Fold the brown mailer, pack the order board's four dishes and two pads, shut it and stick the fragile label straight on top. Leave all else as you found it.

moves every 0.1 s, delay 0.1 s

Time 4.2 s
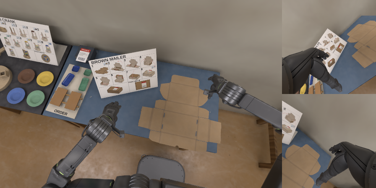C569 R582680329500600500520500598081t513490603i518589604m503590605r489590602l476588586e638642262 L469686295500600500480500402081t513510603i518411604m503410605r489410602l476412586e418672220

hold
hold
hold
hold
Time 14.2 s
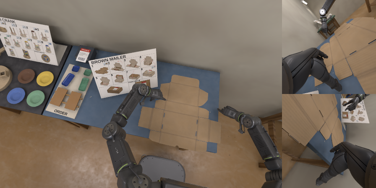C569 R638763322521591535410503544060t513489603i513587604m505537563r492534556l482533550e657705227 L527755340517599500401517500060t513511603i513412604m505463563r491466556l482467550e464706277

R449479502481494524500
R460481500486494519500
R471485499490495513500
R483490499494497508500
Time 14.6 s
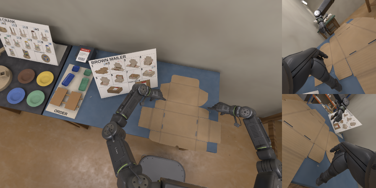C569 R619758322491599512410487541060t513489603i513587604m505537563r492534556l482533550e650706237 L527755340517599500401517500060t513511603i513412604m505463563r491466556l482467550e464706277

hold
R497497499499500502500
hold
hold
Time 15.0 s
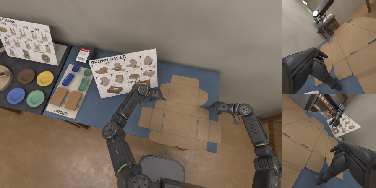C569 R615756322484599507410483539060t513489603i513587604m505537563r492534556l482533550e648706239 L527755340517599500401517500060t513511603i513412604m505463563r491466556l482467550e464706277

hold
hold
hold
R500499498
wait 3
R499504498t500505501i500495501 L500505498t500495501i500505501
R499510498t500509500i500490496 L500510498t500491500i500510496
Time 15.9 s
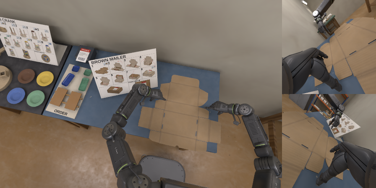C569 R615755322484598507410483540060t513490603i513587604m505537563r492534556l482533550e648706239 L527755340517599500401517500060t513510603i513413604m505463563r491466556l482467550e464706277

R499514498t500511496i500488491 L500514498t500489496i500512491
R499515498t500513489i500491488 L500515498t500487489i500509488
R498516498t500512487i500491489 L500516498t500488487i500509489
R498516499t501511490i501490494 L499516498t501489490i501510494
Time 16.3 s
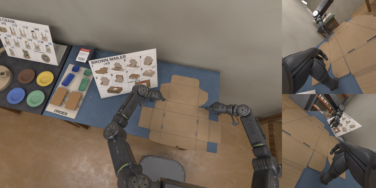C569 R615760322484598507410483540037t513505598i513572596m505537563r492534556l482533550e647707239 L527760340517599500401517500037t513495597i513428596m505463563r491466556l482467550e465707276

R498516499t501511495i501490497 L499515498t501489495i501510497
R499515499t500505499i501495498m500500499r500500499 L500515498t500495499i501505498m500500499r500500499
R499515498t500501500i500499500m500500499r500501500 L500516498t500499500i500501500
R499516498t500502500i500499500m501500500r500501500 L500516498t500498500i500501501
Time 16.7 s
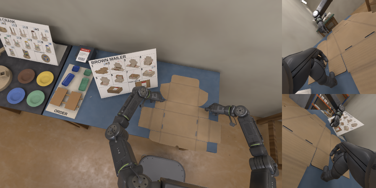C569 R614765322484598507410482540021t514515591i514562591m505537562r492534555l482533550e645709240 L527765339517599500401517500021t514485591i514438591m505463562r491466555l482467550e467709276

R499516498i500499501m500500501r500500501 L500516498i500501501
R499516498t500505498i501493498m500500499r500500499 L500515498t500495499i501507499
R499515499t501514496i503485494m500500497r500500497l501500498 L500514498t501487496i503514494m500500498r500500498l501500498
R499513499t500500501i500501500m499500500r500499500l501500500 L499513499t500500501i500499500m500500501r500500501l501500500
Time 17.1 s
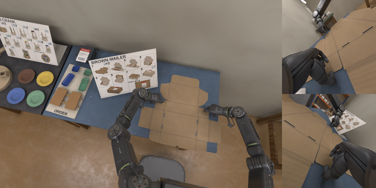C569 R614771321484598507410482540016t514519590i514558590m505537562r492534555l482533550e642711241 L527771339517599500401517500016t514481590i514442591m505463562r491466555l482467550e470711276

R499512499t500496501m500500501r500500501 L500513499t500503501m500500501r500500501
R499511499l500500501 L500512499
R500508499 L500508499l500500501
Lt500504501
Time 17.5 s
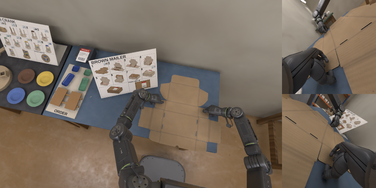C569 R614774321484598507410482539016t513520589i514560591m505537562r492534555l482533550e640712242 L527774339517599500401517499016t514479589i514439591m505463562r491466555l482467550e472712276

Rt501497502 Lt500505502
Rt501496503
Rt501495503 Lt500505503
R500506499t500494503 Lt500505503
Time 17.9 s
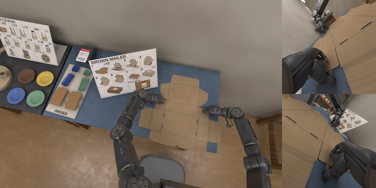C569 R614774321485599507410483540016t514521589i514561591m505537562r492534555l482533550e639712243 L527774339516599501401516499016t514480589i514439591m505463562r491466556l482467550e473712276

R499504499 L499505499t500506503
R499501499t500493504 L500501499t500506504
R498499499t500493504 L501500499t500507504
R496499500t500493504 L503500498t500507504
R495500500t500493503 L504500497t500507503
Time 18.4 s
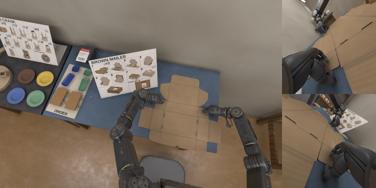C569 R613774321485599507410483539017t514519590i514561591m505537562r492534555l482533550e640712242 L527774339516599500401516499017t514481590i514439591m505463562r491466556l482467550e473712276

R494501500 L505501497t499506503
L504502497
hold
R498501499501500502500t501499501 L501501498500500498500
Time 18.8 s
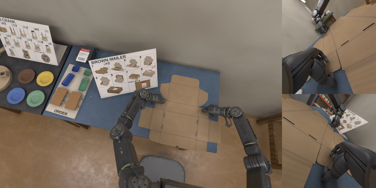C569 R612773322485599507410483540023t513514592i514561591m505537562r492534555l482533550e640712242 L528773339517599500401517499022t513486592i514439591m505463562r491466556l482467550e472712276

R499499499502500504500t501500501 L500499499500500495500t501500501
R499495498504500508500t501501500 L500495499500500491500t501499500
R500491498505500511500t501502500 L500491499500500487500t501498500
R500486498506500513500t501503499 L500487498500500486500t501497499
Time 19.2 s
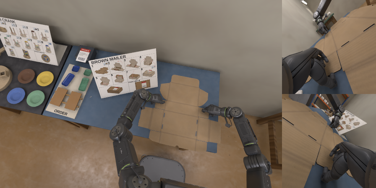C569 R612773322481598508410480539023t513513592i514561591m505537562r492534555l482533550e640713241 L529773339520598500402520499023t513487592i514439591m505463562r491466556l482467550e472712275

R499482498506500513500t501504499 L501482497500500486500t501497499
R495478499505500511500 L504479497500500488500t501496498
R490476500503500508500t501505498 L508476496500500491500t501495498
R486476502502500506500t501506498 L513475496500500494500t501494498e495498500
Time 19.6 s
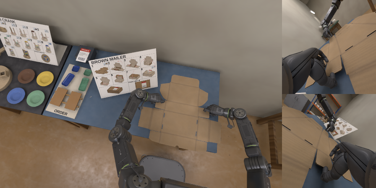C569 R611768322468594514414465537023t514514592i514561591m505537562r492534555l482533550e641714239 L529768339535594500406535499023t513486592i514439591m505463562r491466556l482467550e471714274

R481476503502500505500 L518476495500500494500e496498500
R477479504502500505500t501506498 L522479494499500494500t501494499
R474483505502500505500t501506499 L525484493499500495500t501494499
R472488505e496501504 L527489493
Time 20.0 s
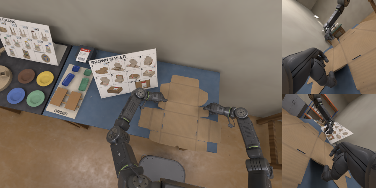C569 R607759323463592516416460537020t513517589i514561591m505537562r492534555l482533550e642714238 L534759338541591501409541499020t514483589i514439591m505463562r491466556l482467550e468713273

R471494506501500501500t501503501 L529494493500500499500t501497501
R469500506499500498500 L531500493500500502500t500500502
R468506506498500496500t500498503 L532506492500500505500t500502503
R467511506498500495500t499495504 L533512492500500506500t499505505
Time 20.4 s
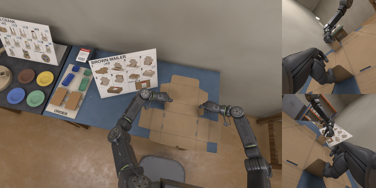C569 R598756325462591517417458536012t515524587i514561591m505537562r492534555l482533550e641714239 L542756336542591500409542499012t515476587i514439591m505463562r491466556l482467550e470714273

R467513507t500495503 L533513492t500504503
R468515506t500496502 L532515491t500504502
R470518504500500499500t500497501 L529518492t500503501
R475520504 L524520493
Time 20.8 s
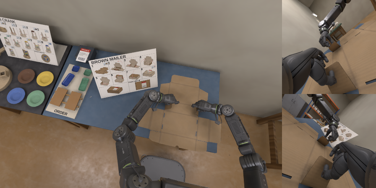C569 R587761327465593515415462537018t514518591i514561591m505537562r492534555l482533550e635715242 L553760334538593500407538499018t514482592i514439591m505463562r491466556l482467550e477715274

R480522503 L519522495t500501500
R486520502 L514520496t500500499
R491516501t499500500 L509516497
R495511500 L504511498
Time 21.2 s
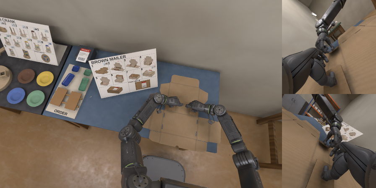C569 R580768328466593515415463537020t514516591i514561591m505537562r492534555l482533550e629717245 L560767332538593500407538499020t514484592i514439591m505463562r491466556l482467550e484717274

L502506498
R503495494t500501500 L494495496
R511478485 L483478491500500501500t500500501
R518468470499500498500e543495471 L472468480500500502500e449495491
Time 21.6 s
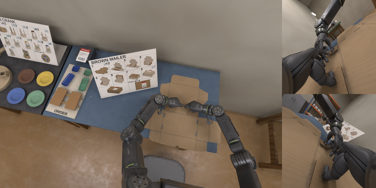C569 R579769328466593515415463537019t513517591i514561591m505537562r492534555l482533550e627718245 L561769332537593500407537499019t513483590i514439591m505463562r491466556l482467550e485718274

R519467453498500496500 L464468465500500504500
R517476440498500495500 L460476452500500505500
R516485434497500495500 L458485447499501506500
R517492433497499495500 L456492446499501506500
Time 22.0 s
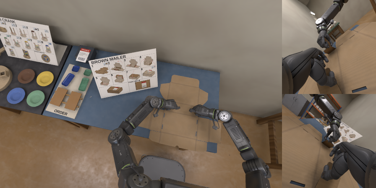C569 R586760316470594514414467538019t513518591i514561591m505537562r492534555l482533550e642716234 L551760324533594501406534499019t513483591i514439591m505463562r491466556l482467550e467716269

R520498434496499495500 L455497448499501506500
R522501434496499495500 L453500449499501506500
R523502434496499495500 L452501450499501506500
R523503434496500494500 L451504450499501507500
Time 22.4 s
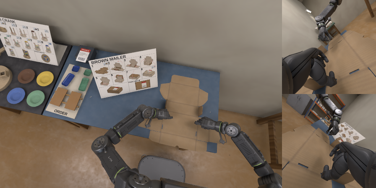C569 R592759296476596512412473539019t513518591i514561591m505537562r492534555l482533550e655712217 L536759307527596501404527499019t513483591i514439591m505463562r491466556l482467550e449712259

R523506435496499494500 L452507451499500507500e457465472
R521517443497499495500 L458518457499500507500
R516535457498499496500e509487476 L468534467
R510539472e500500487 L479538478
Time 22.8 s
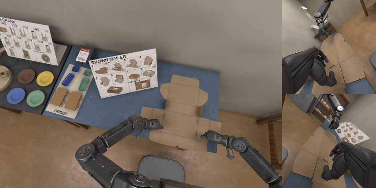C569 R600761275482598509410480539019t513518591i514561591m505537562r492534555l482533550e664703202 L521761292520598501402520499019t513483591i514439591m505463562r491466556l482467550e435702249

R505529485 L489528489
R503514493499500499500 L495514495
hold
hold
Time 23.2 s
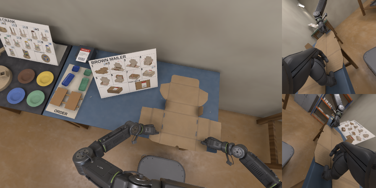C569 R603771269484598507410482539019t513518591i514561591m505537562r492534555l482533550e664703199 L516771286518598500402518499019t513483591i514439591m505463562r491466556l482467550e433702245

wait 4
L500500500
hold
hold
hold
R499504499 L500504498
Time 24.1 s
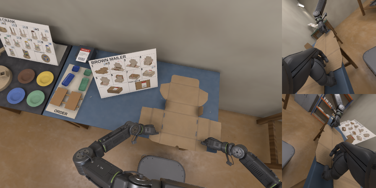C569 R603771268484599507410483539019t513518591i514561591m505537562r492534555l482533550e664703199 L516772286518598500402518499019t513483591i514439591m505463562r491466556l482467550e433703245

R498508500 L502508498
R497508500 L503508497
R495505500 L505505498
R495502500 L505502497t501500500
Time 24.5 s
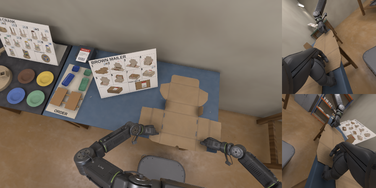C569 R602773268484598507410483539019t513518591i514561591m505537562r492534555l482533550e663704199 L516773286518598500402518499019t513483591i514439591m505463562r491466556l482467550e434704245

R495501500 L506502498
R496501501t501500500 Lt501500500
R497501500500500501500
R498499500501500503500 L502499498500500497500t501499500
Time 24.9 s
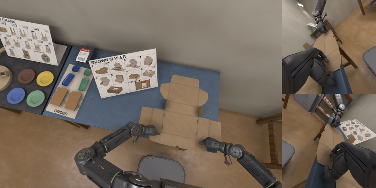C569 R601774269485599507410483539020t513516591i514561591m505537562r492534555l482533550e663705200 L517773286517599500401517499020t513483590i514439591m505463562r491466556l482467550e435704245

R498496499502500506500t501502500 L502496499500500494500
R499492499504500510500 L501492499500500489500t502498500
R499488499506500512500t501503499 L501488499500500487500
R498483499506500513500 L501483498500500486500t502496499
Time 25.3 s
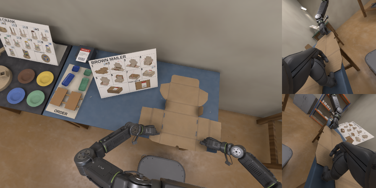C569 R601772269478597509411476538021t513515592i514561591m505537562r492534555l482533550e663705199 L518772286524597500403524499021t514485591i514439591m505463562r491466556l482467550e434704244

R496480499506500512500t501504498 L503480497500500487500t501496499
R492477500504500510500t501505498 L507478497500500489500t501495498
R488476502503501507500 L512476497500499492500
R483476503502501506500 L517476496500499493500t501494498
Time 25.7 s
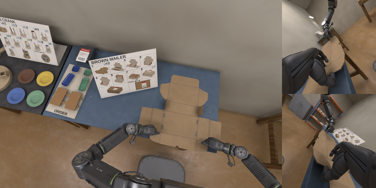C569 R600765269466593514414464537021t513516591i514561591m505537562r492534555l482533550e663704195 L519766285536593500407536500021t514485591i514439591m505463562r491466556l482467550e433704241

R479478503502500506500t502505499 L521478495500500494500
R476482504502500505500t501505500 L524481494500500494500t501494500
R474486505502500504500t501504500 L527485494t501495500
R472491505t501503502 L529491494t501496501
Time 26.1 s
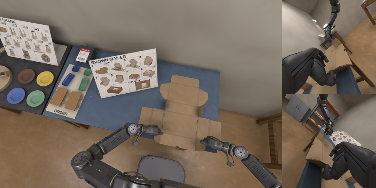C569 R594758270462591516416459536017t514520588i514561591m505537562r492534555l482533550e663703195 L525758284542591501409542499017t514480588i514439591m505463562r491466556l482467550e432703242

R470496506500500500500t501500503 L530497493500500500500t500499502
R469502506499500497500e493511520 L531503493500500503500t500502504
R467508507498500495500t500495504 L532508493500500506500t499505505
R466511507498500496500t500495503 L533511493t499505503e520516515
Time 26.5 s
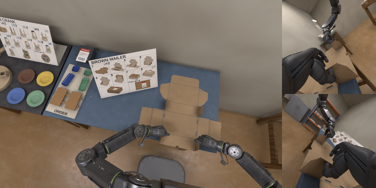C569 R585757272463591516416460536015t515522590i514561591m505537562r492534555l482533550e662706199 L534757282541591500409541499014t515478590i514439591m505463562r491466556l482467550e436706244

R467513506t500496502 L533513492t499504502
R469517505t499497501 L531516492t499503501
R472520504 L527520492t499502500
R478521503 L521521494
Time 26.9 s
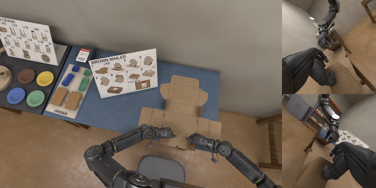C569 R574762274465593514415463537019t514517592i514561591m505537562r492534555l482533550e657713206 L545762280537593500407537499019t514483592i514439591m505463562r491466556l482467550e442712248

R483521502 L516521495t500501499
R489518501 L511518497
R493514500t500500499 L507514498
R497509500 L503509498
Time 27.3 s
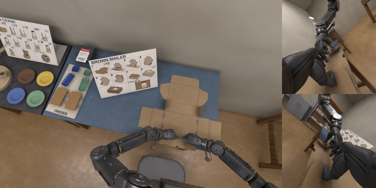C569 R569769275465593514415463537020t514517592i514561591m505537562r492534555l482533550e651718208 L550769279538593500407538499020t513484591i514439591m505463562r491466556l482467550e448718248

R500501500 L500501499t501499500
R508485500 L493486503
R518470504 L489470509500500501500
R528466517500500498500 L498465521500499507500
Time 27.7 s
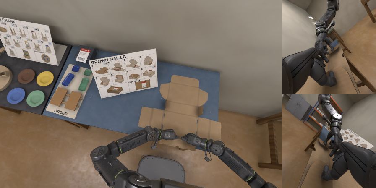C569 R570768275466593514415463537019t514517590i514561591m505537562r492534555l482533550e651718208 L549768280537593500407537499019t514483591i514439591m505463562r491466556l482467550e448718248

R535473530499500497500t500501500 L514470531500499514500
R541482540498500496500 L529481539500498519500
R547489542498500495500 L536490541500498522500
R553494534498502494500 L539499537500497523500
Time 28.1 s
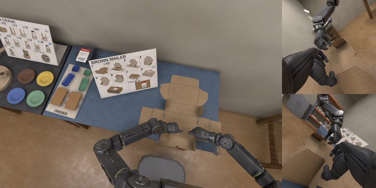C569 R581759285469594513414466537019t514517591i514561591m505537562r492534555l482533550e656713211 L553759290523597500403523498019t514483591i514439591m505463562r491466556l482467550e452716257

R558499522497503494500 L538505531501497522500
R562504510497504494500 L528505519501498516500
R563508501497505494500
R564510497498505494500
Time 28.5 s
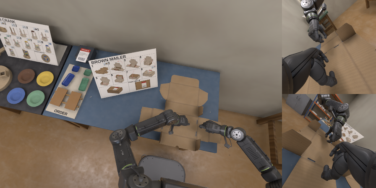C569 R600760293475596511413473541019t514518590i514561591m505537562r492534555l482533550e658709214 L563761299501600499400501496019t514483591i514439591m505463562r491466556l482467550e471718269

R563511495498505494500
R563512494497505494500
R561511494497504494500e509488494
R544508496498503496500e506491497
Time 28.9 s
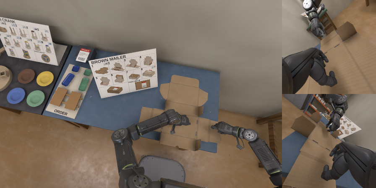C569 R621764292482598510414479546019t514518590i514561591m505537562r492534555l482533550e662704210 L564761300500600500400500496019t514483591i514439591m505463562r491466556l482467550e473718271

R524504497
hold
L499500499
hold
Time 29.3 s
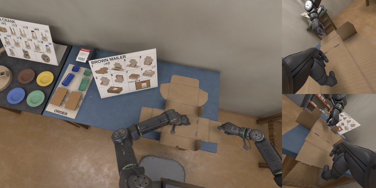C569 R630765291484598509414482548019t514518590i514561591m505537562r492534555l482533550e664702209 L564761300500600500400500496019t514483591i514439591m505463562r491466556l482467550e473718270

hold
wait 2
R498499500
hold
hold
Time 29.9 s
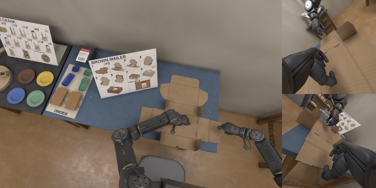C569 R630765291484598509414482548019t514518590i514561591m505537562r492534555l482533550e664702209 L564761300500600500400500496019t514483591i514439591m505463562r491466556l482467550e473718270

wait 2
Lt500500501i500499502m500500501
Lt500504506i500493508m499500509r500501504l500500501
Lt500514513i501483513m499492527r500499521l501503511
Lt499523511i502478510m498468539r498477542l499492531
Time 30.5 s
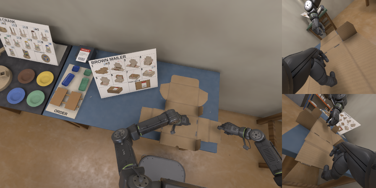C569 R630765291484598509414482548019t514518590i514561591m505537562r492534555l482533550e664702209 L564761300500600500400500496024t514485595i514434597m505464568r492467558l482467551e473718270

Lt500523506i504482505m499450532r497449541l496465539
Lt499514501i502491501m499456516r497449524l492448525
Li502496499m500475502r500469505l495456506
Lt499502499m500491499r501487498l499478495
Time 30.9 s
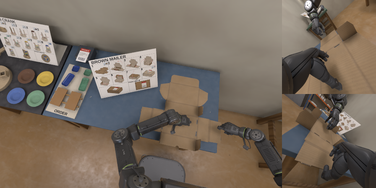C569 R630765291484598509414482548019t514518590i514561591m505537562r492534555l482533550e664702209 L564761300500600500400500496081t513509604i517412605m503415606r488420604l477428592e473718270

Lr501493499l501491496
R500505499 L504507498l500495497
R500515500 L514520497
R500521500 L517527496
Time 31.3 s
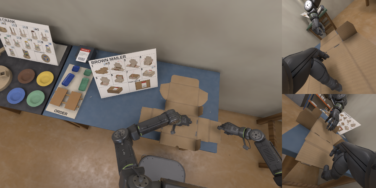C569 R630766291484598509414482548019t514518590i514561591m505537562r492534555l482533550e664702209 L565762300500600500400500496081t513511603i518415605m503411605r489410602l477414587e473718270

R499520500501500501500 L513525497
R499515499502500502500 L506519498
R498512499502500503500 L501516498
R497509499502500503500 L499512498
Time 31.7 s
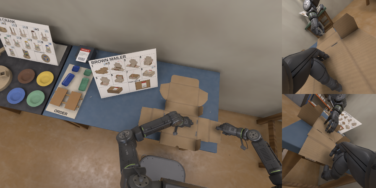C569 R630772291483598510415480548019t514518590i514561591m505537562r492534555l482533550e661706210 L569770299500600500400500496081t513511603i518415605m504411605r489410602l477414587e479721269

R496505500502500503500
R494502501 L499509499i500496498
R495501502 Li500495498
R495500501501500501500
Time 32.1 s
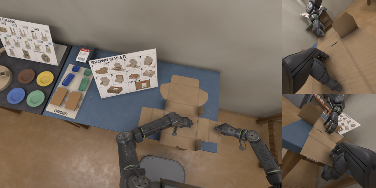C569 R629774291480597511415477547019t514518590i514561591m505537562r492534555l482533550e659708210 L569771299502600501400502495081t513511603i517414605m503411604r489410602l477414587e478721268

Li501494498m500499502
R498498500
R499495500500500502500 Li501495498m500498503
R499493500501500503500 Lt500498501i500499500
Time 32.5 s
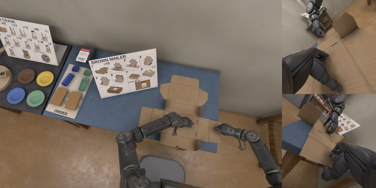C569 R628774291479597512415476547020t513517591i514561591m505537562r492534555l482533550e659709210 L570771299503600501400503495081t513511603i518409604m503412604r489410602l477413586e478721268

R499490500502499504500 Lt500498500i500502500
R498487500503498505500 Li500501501
R498483500504499506500 Lm500497502
R497478501504499507500t501502499 Lt500498500
